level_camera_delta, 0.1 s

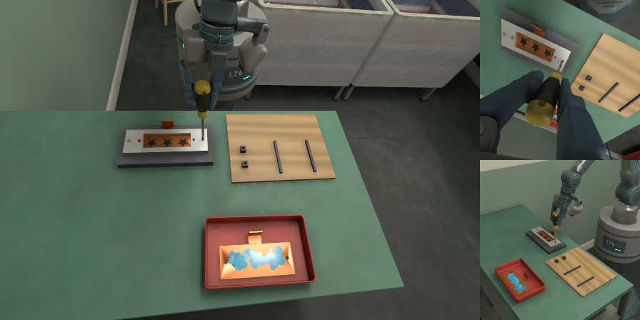R -27 424 413, -8 98 -20, 97 12 20, 30. Base. Camera 604, 9 85 52, 99 -11 0

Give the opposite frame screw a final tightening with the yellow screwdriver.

R503503493500549498470 B500500500
